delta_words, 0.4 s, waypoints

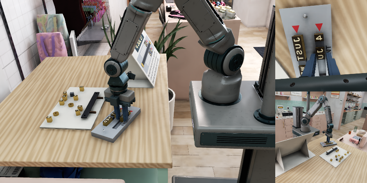R -99 591 843, 0 100 0, 88 0 -47, 23. Base. Camera 629, -3 49 87, 100 6 0

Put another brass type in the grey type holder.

R left 17 up 25 away 6 ccw 5 B500500500
